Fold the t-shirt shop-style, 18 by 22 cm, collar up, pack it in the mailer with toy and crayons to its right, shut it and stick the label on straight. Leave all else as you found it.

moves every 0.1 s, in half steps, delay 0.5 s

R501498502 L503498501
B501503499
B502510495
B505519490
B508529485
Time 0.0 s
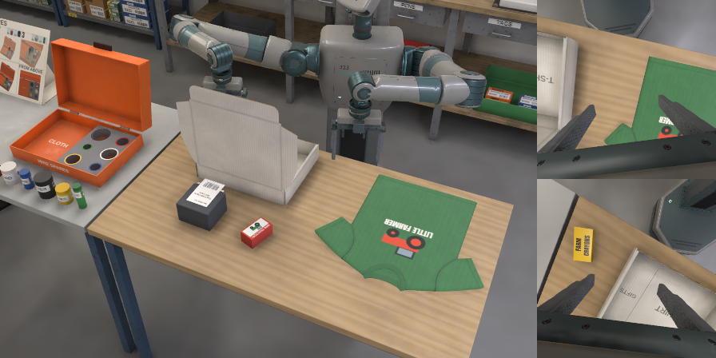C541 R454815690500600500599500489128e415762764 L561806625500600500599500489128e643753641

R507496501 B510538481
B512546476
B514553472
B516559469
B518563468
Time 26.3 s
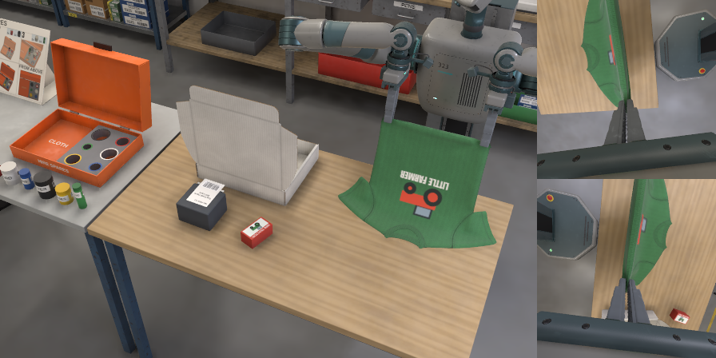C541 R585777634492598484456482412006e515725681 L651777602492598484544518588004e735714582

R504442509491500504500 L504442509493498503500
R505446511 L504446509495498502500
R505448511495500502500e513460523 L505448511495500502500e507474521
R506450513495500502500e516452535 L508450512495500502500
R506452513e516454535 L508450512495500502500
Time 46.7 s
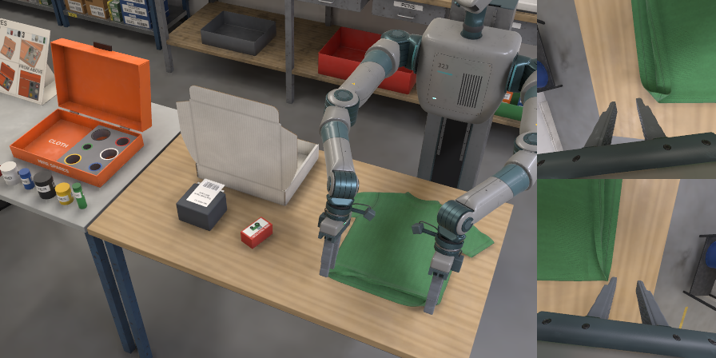C541 R532829529486595471458467415039e549763634 L598829496485594471542533585040e673760572

R549514550503500497500 L522516573e541490492
R544518553503500497490 L524520572504500498490
R538526549 L521526565
R530530541502500499500 L518530553
R519536527 L511534534
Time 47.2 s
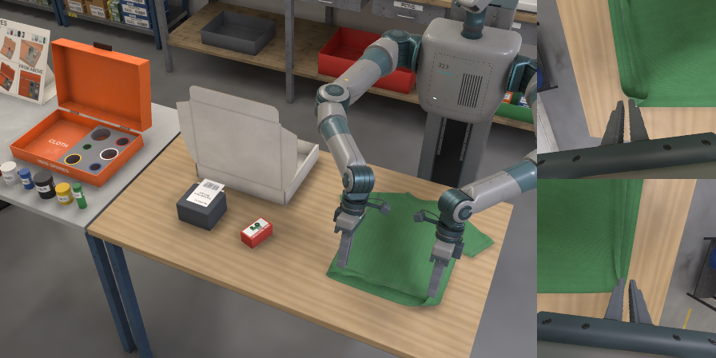C541 R545830536486595473458469415010e542761638 L602830509486595472542531585010e686757569

R508536514 L506536517
R502534504 L501532506
R499526498 L499528498
R498516495 L498518492
R496508491 L498508486
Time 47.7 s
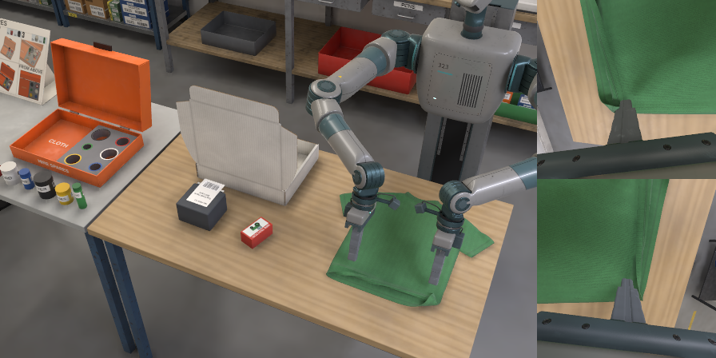C541 R552835545487596474458471414000e536760643 L606835522487595473542530586000e694755567

R491502484 L497500479
R488498479 L496498473
R486498474 L493498466
R485498472 L493498461
R484498470 L492498459
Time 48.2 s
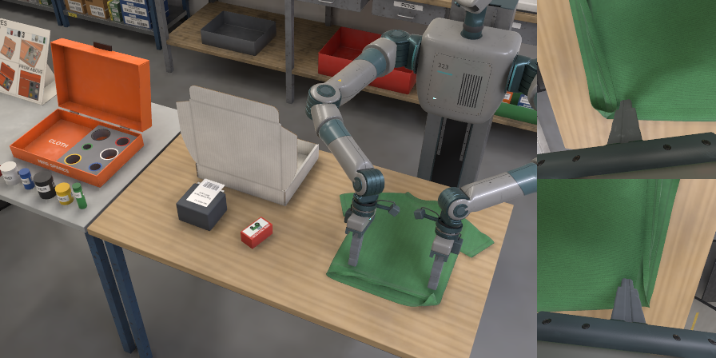C541 R553841545487596474458471414000e536764643 L606841522487596474542529586000e695759567

R483498473 L495498460
R485498472498500501500 L495498460498500501500
R483498473496500502500 L496498458496500502500
R482496471 L493498457
R482496471496500502500 L495496456496500502500
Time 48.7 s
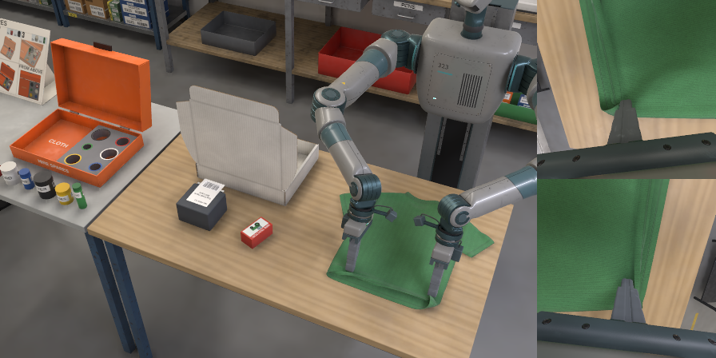C541 R550841540487596474457471414000e539765640 L605841515487596474542529586000e691760567

R480496472496500502500 L496496458496500502500
R484498474 L497498460
R484498479496500502500 L496498467496500500500
R488496483496500502500 L496496471496500500500
R488490488 L494490481
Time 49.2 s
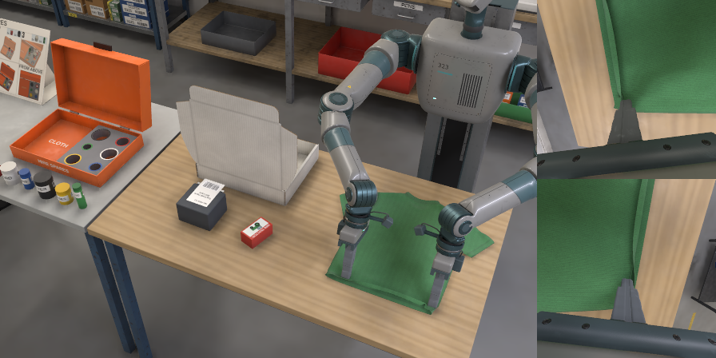C541 R547841534487596473458471414000e545767636 L604841507486596474542530586000e686763568

R489482494 L496482486496500502500
R488470497 L497470493
R487456501 L498456495
R486444502 L497444499
R487440506 L496440502
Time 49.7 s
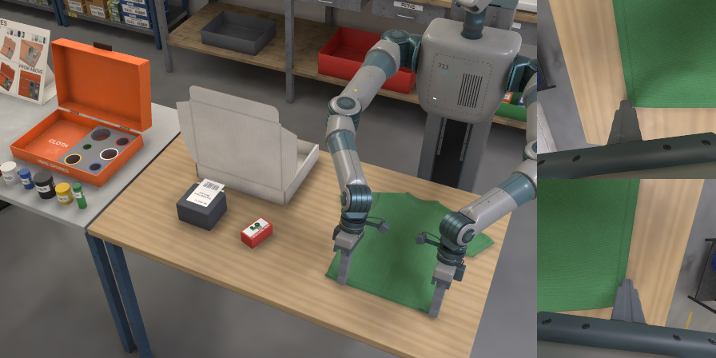C541 R543841528486595472458469415000e551768633 L602841499486595472542531585000e680765570

R490456507 L497454503
hold
R500490504
hold
hold
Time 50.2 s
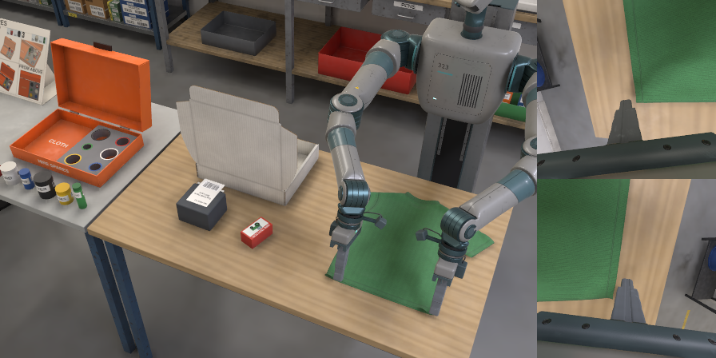C541 R540834527486595471458468415000e552765632 L602834497485594471542533585000e678763571

R513488529502490504510 L499490507498512496510
R525478555505478506508 L497484512497524493508
R532470575508470507500 L493478519493534490500
R536468583510466507503 L490476522492538488510
R536470585510466507500 L488478523492538488500
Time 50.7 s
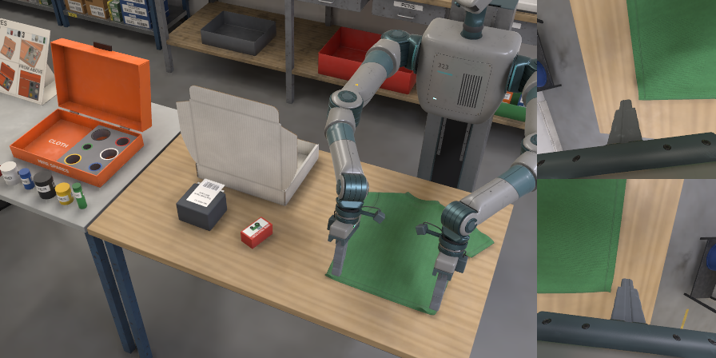C541 R539830527486595471458468415000e551763632 L601830497485594471542533585000e677760571

R536474585510466507503 L485480525492538488513
R534476584511466506500 L481482526492538488500
R534478584511464506503 L478482530492540488504
R531480583511464506500 L477484532494540487500
R533484582511464506504 L476488533494540487503
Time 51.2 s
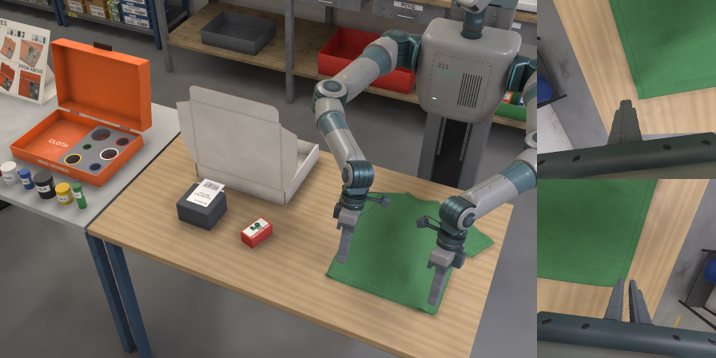C541 R544826538486595472473470409010e540758640 L600827499485594470558533574000e678758571

R531490583511466506500 L474490534494538487500
R531492583511466506500 L474494534492538488500
R530494581509464505500 L473494537493536490500
R528496582511462504503 L469496538493534490503
R526500581510462502500e471492537 L466498542495534489500
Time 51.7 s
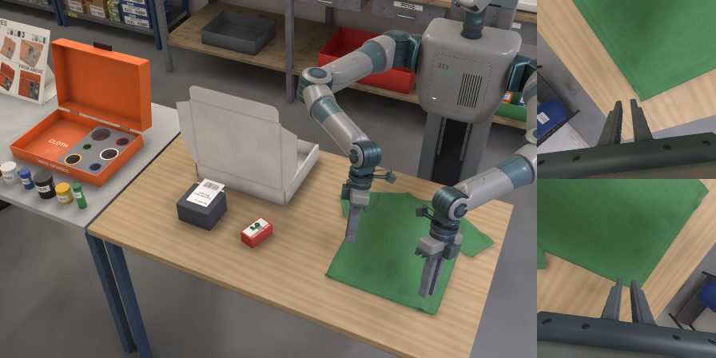C541 R551822554488596475498475403020e530753650 L596824504485594470579530554020e678756571

R524502581510462502500 L461500544495532489500
R520502583510464502500 L456500549495532489500
R519502584510464502503 L453500550496532491503
R517504585510462502500 L450502554495532489500
R515506586510462502500 L446504555495532489500
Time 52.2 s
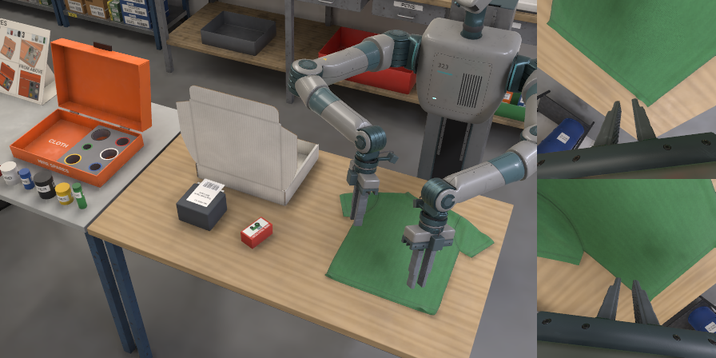C541 R556821568489597478520481404023e522750658 L590823510485594469591525533023e676754572

R513508586508462503500 L443506559495532489500
R511510587508462503503 L438506561496532491503
R507512587508464503500 L435508565496532491500
R507512587510464502500 L431510566493534490500
R505514588510464502500e476504544 L429510570493534490500
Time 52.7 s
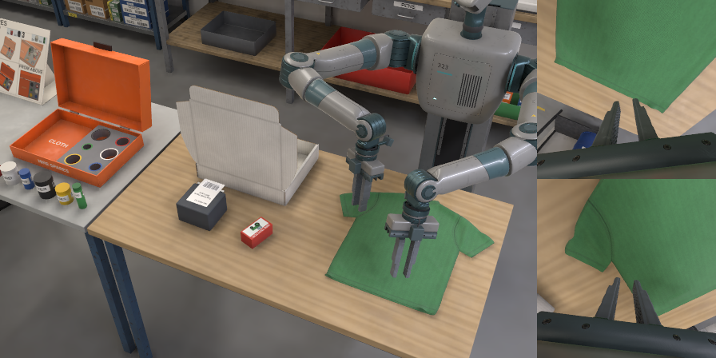C541 R560822586493598482547487413026e516749666 L580824520485594469598518508026e670754574

R503516589510462502503 L427512571493532490503
R500520588511462504500 L424512574495532489500
R499522589511462504500 L421516578495532489500
R498526587509462505500 L419518579496532491500
R496524583508466503500 L420518576494530492500
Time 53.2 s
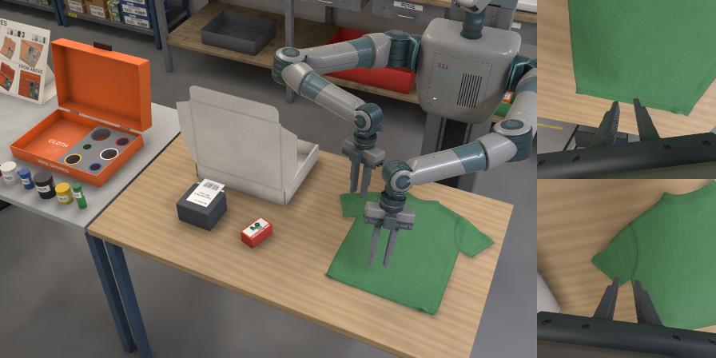C541 R562824604495599486569493428029e510750676 L567826533485594469598511484029e659754579

R500518562505474502500 L442512555496522495500
R501508535504486500503 L468506532497512497503
hold
L502498504500502500500
hold
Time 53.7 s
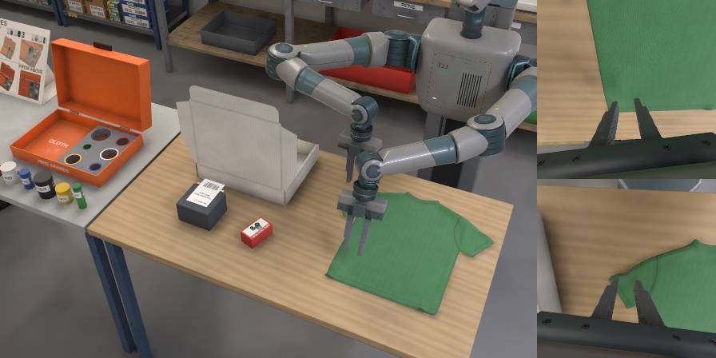C541 R561829621496599490585499448032e505752686 L550829548485594470593502463032e644757589

hold
hold
hold
L504498500
hold
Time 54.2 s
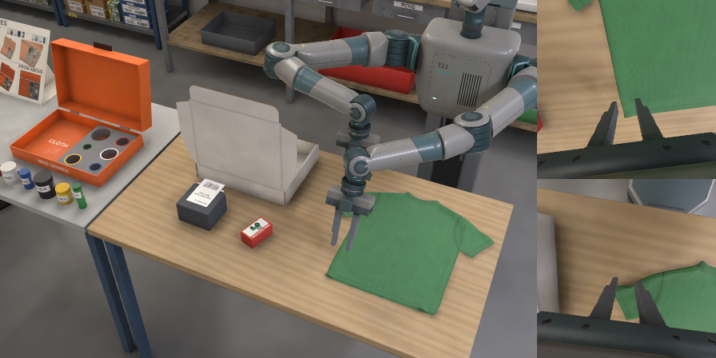C541 R561831627496600492590500456035e503753691 L545831553485594469590500456035e637759595

hold
hold
hold
hold
R502498499 L504498500
R504498498
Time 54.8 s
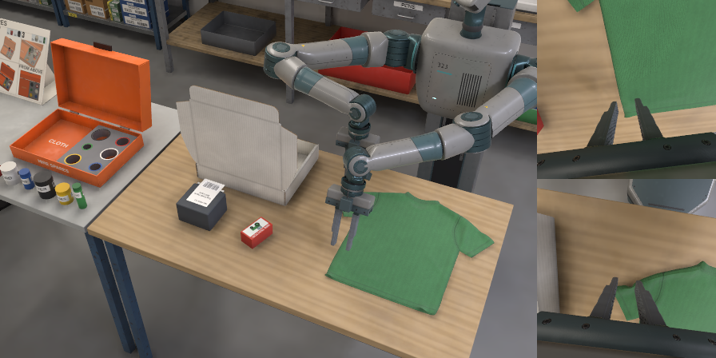C541 R561831627496600492590500456035e503753691 L544830553485594469590500455035e637759595

hold
R504498498
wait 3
B504500500
B513500500
B525500500
B533500500
B533500500
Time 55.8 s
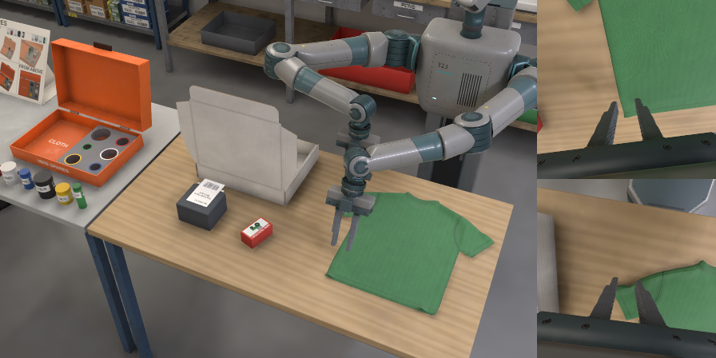C541 R561831627496600492590500456035e503753690 L545831553485594469590500455035e637759595

L504498500 B524500500
hold
hold
hold
hold
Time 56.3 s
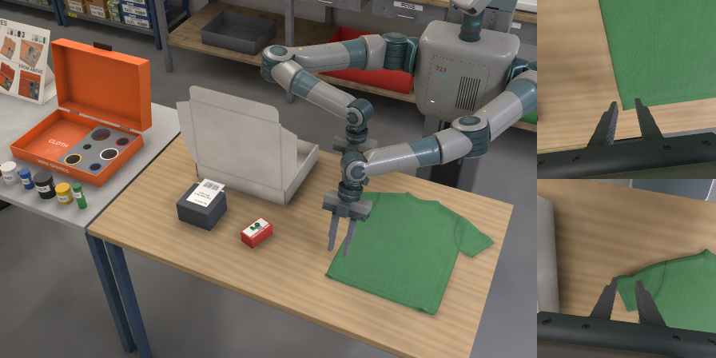C541 R558830621496600492590500456035e500753682 L542830547485594469590500455035e633759587

hold
hold
hold
hold
hold
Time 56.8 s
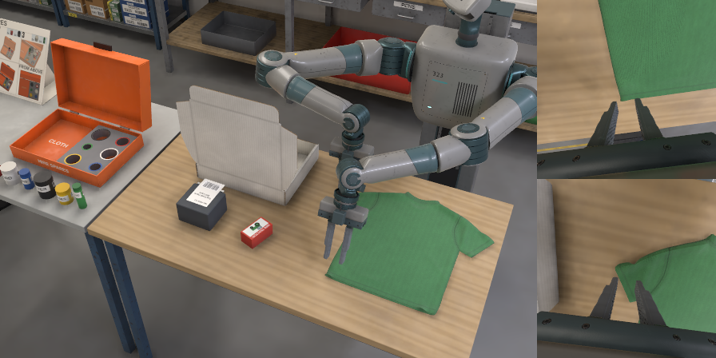C541 R555830614496600492590500456035e497753677 L538829540485594469589500455035e631758581

hold
hold
hold
hold
R501520506 L504518500
